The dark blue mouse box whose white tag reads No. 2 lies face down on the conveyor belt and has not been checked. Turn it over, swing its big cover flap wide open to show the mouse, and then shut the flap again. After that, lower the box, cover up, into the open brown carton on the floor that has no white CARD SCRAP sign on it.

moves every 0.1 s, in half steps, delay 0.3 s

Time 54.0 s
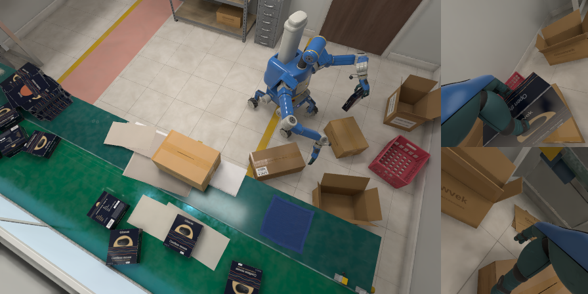C565 R676964425499600501451500413096t515488623i521602625m504606625e616882471 L761876533500600500440500580054t516484624i520411628m504419626e779868618

hold
hold
hold
hold
hold
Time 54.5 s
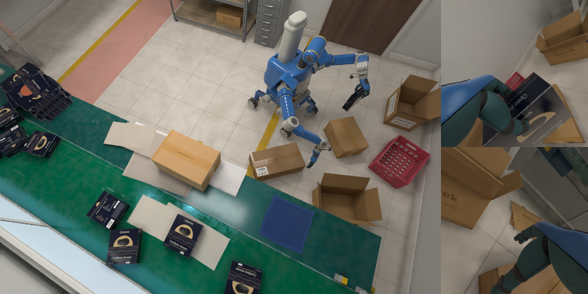C565 R676968422500600500447500415096t515488623i521602625m504606625e618885472 L761876533501600500440500580054t516484624i520411628m504419626e779867619

R502494500
hold
hold
hold
R498514502 Lt499485498i500498499m501513497
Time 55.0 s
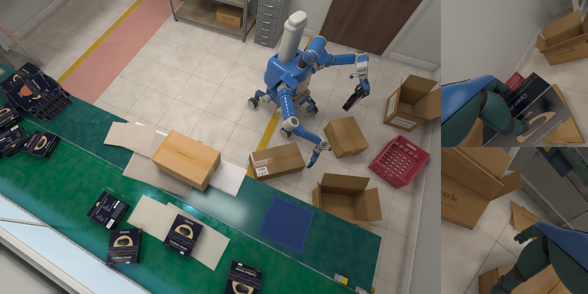C565 R677967422500600500447500415096t515488623i521602625m504606625e618885472 L761876533501600500440500580054t516484624i520411628m504419626e779867619

R495534503
R493558503
R493572503
R493580505
R491584504
R489580506
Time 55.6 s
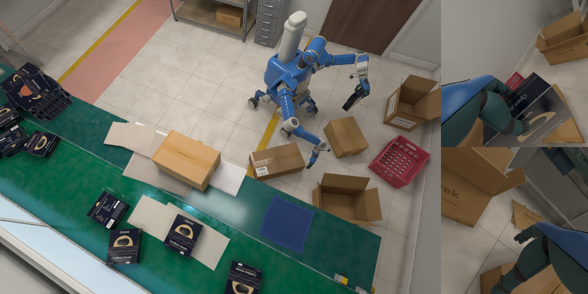C565 R676976422500600500447500415096t515488623i521602625m504606625e620891473 L761876533501600500440500580054t515484625i520412628m505419626e779867619

R484576509
R468556514498500498500
R452534516
R443512518
R444502521
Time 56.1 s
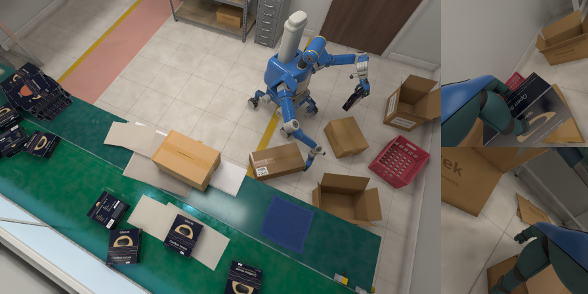C565 R673997424500600500447500415096t515488623i521602625m504606625e623902476 L761876533501600500440500580054t515484625i520412628m505419626e779867619

R435498525
R423496526
R412498528
R412498530
R414498530t498501500i501505498
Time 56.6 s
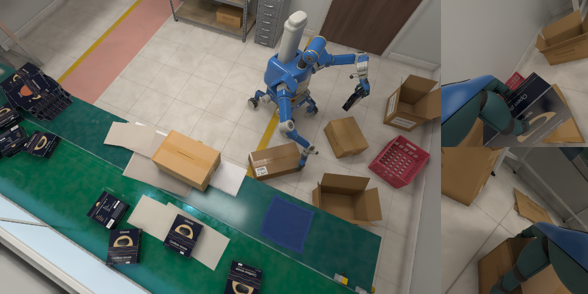C565 R658999429501600500447500415096t516487623i521602625m504606625e608899474 L761876533500600500440500580054t515484625i520412628m505419626e779867619

R414498530
R414498530i501506498
R414498530i500506498
R416498529e448472513
R414498529i499500500
